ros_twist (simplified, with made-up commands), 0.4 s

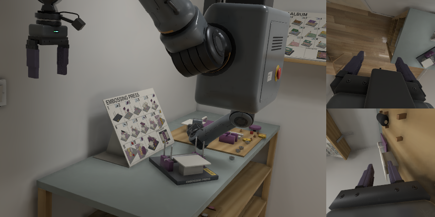R 411 -769 922, 33 -94 -10, -3 10 -99, 41. L 432 315 1300, 0 0 -100, 0 -100 0, 94. Base. Camera -297 1069 1459, 44 -87 -23, -88 -46 8

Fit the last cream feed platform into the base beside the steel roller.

right_twist: {linear: {x: 0.032, y: -0.095, z: -0.009}, angular: {x: -0.01, y: 0.00, z: -0.02}}
right_gripper: {position: 0.041}
left_twist: {linear: {x: 0.000, y: 0.000, z: 0.000}, angular: {x: 0.00, y: 0.00, z: 0.00}}
left_gripper: {position: 0.094}
cmd_vel: {linear: {x: 0.000, y: 0.000}, angular: {z: 0.000}}
